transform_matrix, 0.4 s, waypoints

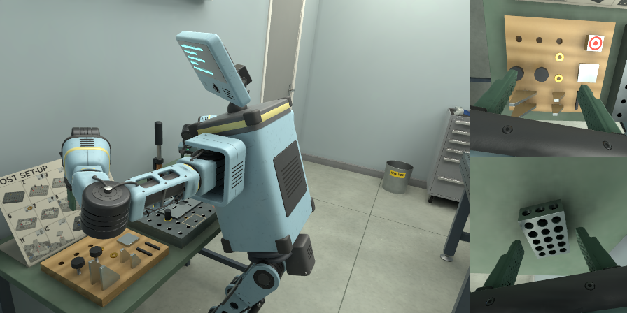R 591 -473 4, 13 -31 -94, 92 39 0, 70. L 378 407 206, 14 -3 -99, -21 -98 0, 80. Base. Camera -402 1018 719, 40 -85 -35, -89 -45 6
right matrix: -0.365 0.922 0.129 0.591 0.868 0.387 -0.312 -0.473 -0.338 -0.002 -0.941 0.004; gripper: 0.070
left matrix: 0.969 -0.207 0.137 0.378 -0.205 -0.978 -0.027 0.407 0.140 -0.002 -0.990 0.206; gripper: 0.080
base: 0.000 0.000 0.000

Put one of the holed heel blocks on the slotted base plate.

right matrix: -0.366 0.922 0.123 0.591 0.868 0.386 -0.312 -0.473 -0.335 -0.007 -0.942 -0.014
left matrix: 0.969 -0.207 0.137 0.379 -0.205 -0.978 -0.027 0.408 0.140 -0.002 -0.990 0.207
